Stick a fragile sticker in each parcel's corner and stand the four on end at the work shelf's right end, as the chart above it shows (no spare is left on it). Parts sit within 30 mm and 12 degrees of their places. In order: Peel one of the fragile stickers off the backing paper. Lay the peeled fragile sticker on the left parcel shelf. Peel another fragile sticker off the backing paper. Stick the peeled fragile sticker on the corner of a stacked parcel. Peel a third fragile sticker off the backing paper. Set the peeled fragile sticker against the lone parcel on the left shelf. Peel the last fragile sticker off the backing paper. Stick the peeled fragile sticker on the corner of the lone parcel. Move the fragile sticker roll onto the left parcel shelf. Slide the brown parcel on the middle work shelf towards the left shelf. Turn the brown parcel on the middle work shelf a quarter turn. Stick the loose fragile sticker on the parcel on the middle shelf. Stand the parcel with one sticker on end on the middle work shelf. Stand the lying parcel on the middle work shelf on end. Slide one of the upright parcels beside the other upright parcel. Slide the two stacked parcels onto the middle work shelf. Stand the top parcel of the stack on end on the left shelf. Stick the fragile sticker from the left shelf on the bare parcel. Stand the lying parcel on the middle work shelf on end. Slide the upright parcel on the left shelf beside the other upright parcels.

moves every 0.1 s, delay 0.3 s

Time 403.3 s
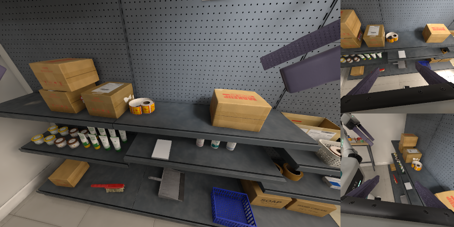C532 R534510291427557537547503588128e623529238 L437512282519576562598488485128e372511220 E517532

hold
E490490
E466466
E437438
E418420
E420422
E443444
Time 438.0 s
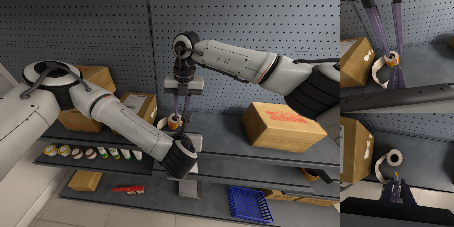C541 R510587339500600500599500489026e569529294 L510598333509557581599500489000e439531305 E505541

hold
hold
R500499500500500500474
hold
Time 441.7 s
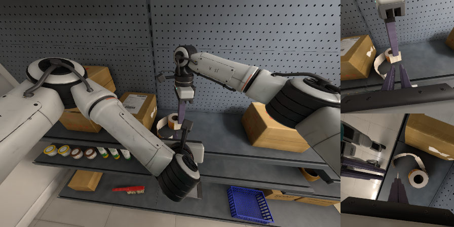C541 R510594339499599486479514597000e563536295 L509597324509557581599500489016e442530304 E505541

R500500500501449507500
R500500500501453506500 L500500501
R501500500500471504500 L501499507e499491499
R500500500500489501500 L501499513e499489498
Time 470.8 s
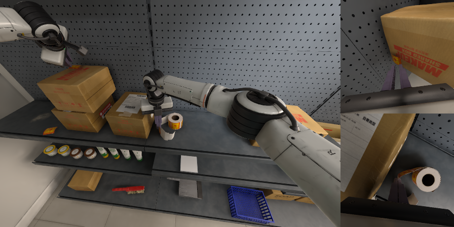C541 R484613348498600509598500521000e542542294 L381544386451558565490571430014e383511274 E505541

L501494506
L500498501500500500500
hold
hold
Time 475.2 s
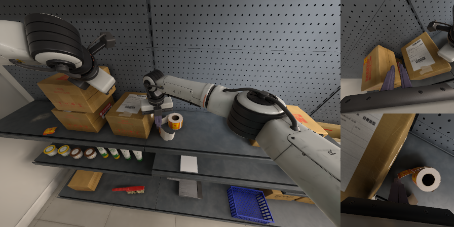C541 R484613348498600509598500521000e542542294 L437557348473565571581555481017e385509274 E505541

L537531482506492485500
L537531482506491485500
L538532482506491485500e544517529
L538531483507492485500e550513525
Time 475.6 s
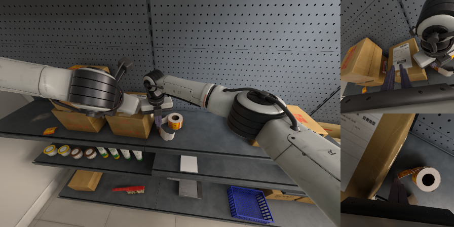C541 R484613348498600509598500521000e542542294 L453570340478563574593537497017e395510285 E505541

L539532482506493485500e556505519
L532527485505493488500e552502513
R500500500499501500500 L524521488504495490500e537509509
R500500500 L513511493
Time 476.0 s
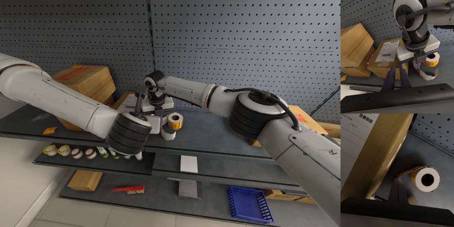C541 R484613348497600510598501521000e543542294 L470584332481560578598515512017e415517298 E505541

L503503498500499498500
L500500500
hold
hold
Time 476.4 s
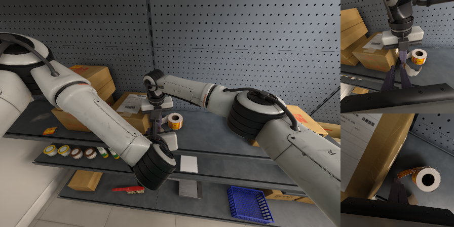C541 R483612348498600508598501520000e542542294 L480593327483557580598500520017e432520302 E505541

hold
hold
L501516505
L502532510
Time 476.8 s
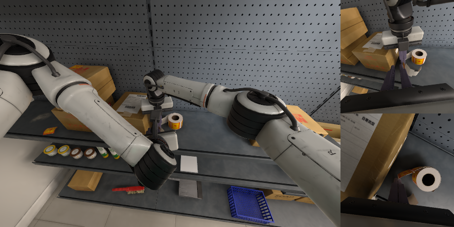C541 R484613348498600508598500520000e542542294 L481593327483557580598500521017e432520302 E505541

L502536512
L503533511
L503529511e507514503
L504523511
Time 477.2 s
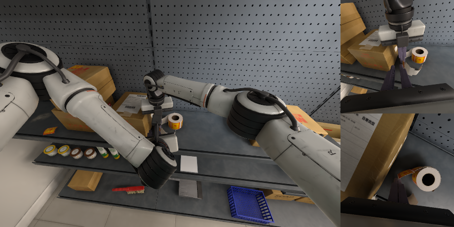C541 R484613348498600508598500520000e542542294 L481600329483557580598500521017e433525303 E505541

L509514511
L513507511
L509503512
L503501511
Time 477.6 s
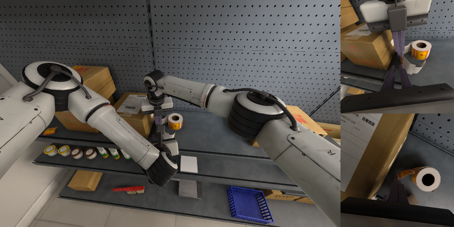C541 R484613348498600509598501520000e542542294 L482613334483557580598500521017e437533305 E505541

L498500508
L496499504
L497498502
L498496502
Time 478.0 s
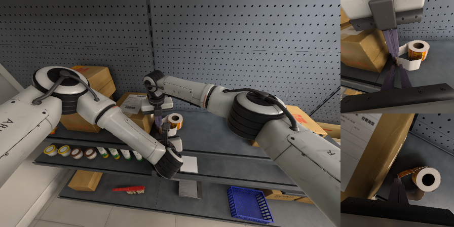C541 R484613348498600508598501520000e542542294 L486616339483557580598500521017e439534305 E505541

L500494503
L501494503
L501496502
hold
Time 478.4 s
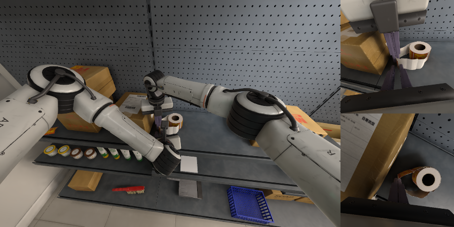C541 R484613348498600508598501520000e542542294 L485615341483557580598500521017e437533305 E505541

hold
hold
hold
L500500500500500500483
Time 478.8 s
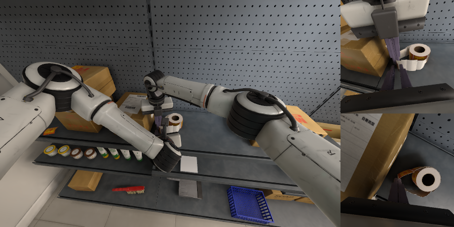C541 R484613348498600508598500520000e542542294 L485613341483558580598500521017e437532305 E505541

hold
hold
hold
hold
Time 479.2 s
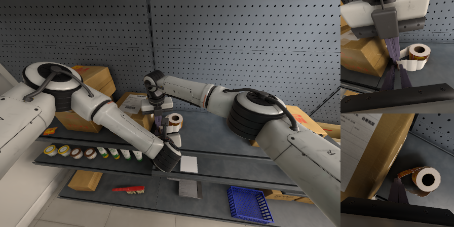C541 R484613348498600508598500520000e542542294 L485613341483558580598500521016e437532305 E505541

hold
hold
hold
hold
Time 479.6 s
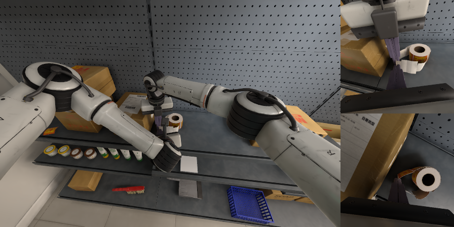C541 R484613348498600508598500520000e542542294 L485613341483558580598500521000e437532305 E505541

hold
R500500500500500500516
L500500498
L501500493
L502500486
L502498481
L500496481
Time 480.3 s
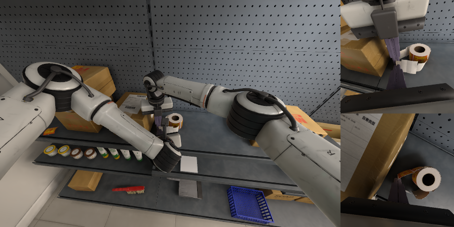C541 R483613348498600508598500521000e542542294 L485613341483558580598500521000e437532305 E505541

R500493500500500500510 L498488484e502491499
R500481500 L496476489
R500473500 L496469492
R500472499 L495472494
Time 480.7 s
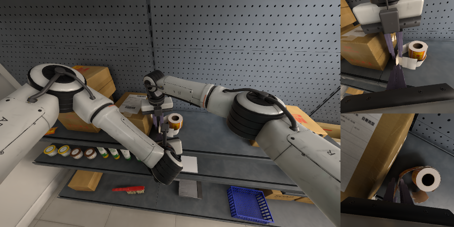C541 R484613348498600508598500520025e542542294 L485611333483558580598500520000e438533305 E505541

R500479500 L496481497
R500490500
L500498501
hold
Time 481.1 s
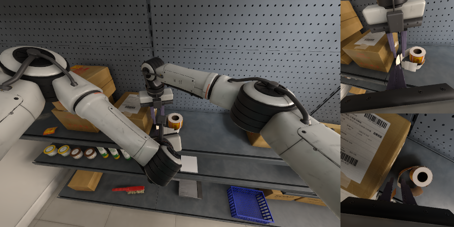C541 R484601348498600509598500520026e542537294 L484599330483558580598500520000e435525304 E505541

L500500500
R501505500500502500497 L496498494497502501500
R503514501500507500497 L490493483491506503500
R504520501500508500500 L485488476487508504500e467478491
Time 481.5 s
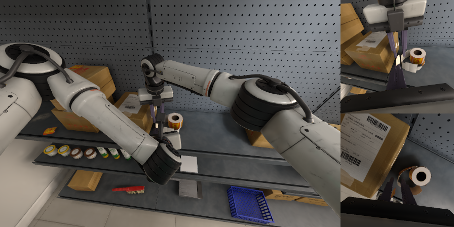C541 R484600348498600509598500520026e542535294 L483598330483558580598500521000e434523303 E505541

R502521501500505500500 L482486474485509505500e463477487
R501520500 L480486476485510506500e462479483
R500519500500501500500 L478484480487510508500e462481482
R500515500500501500477 L475482487490510511500
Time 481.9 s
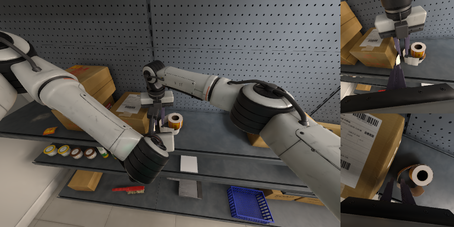C541 R485606348499600509599500512023e543538294 L478594322487568572599507511000e426518301 E505541

L472481495493510513500
R500501500 L471481501496510514500
L471481504498510515500
L471480506499510516500
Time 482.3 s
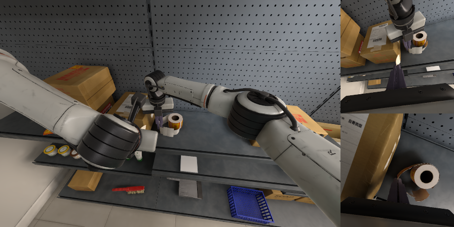C541 R485613349499600508599500510000e542542294 L468587315488578562598521493000e410510293 E505541

L471480507499510516500
R499500496500501500500 L471480508499510516500e480492480
R498499489500504500500 L471480507499510516500e480494479
R498498483500506500500 L472480507499510516500e481497480
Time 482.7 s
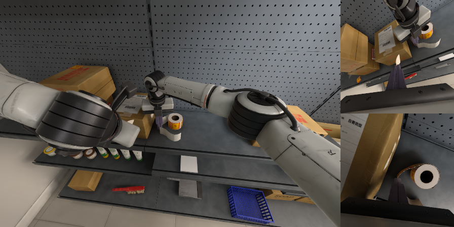C541 R485613349499600509599500510000e543542294 L455578317480576562588542477000e398506285 E505541

R497498479500506500500 L473481508499510515500e482500481
R497499479500504500500 L477483510499511515500
R499500481 L481487511499511515500
R501500487499496500500 L485490513498511515500
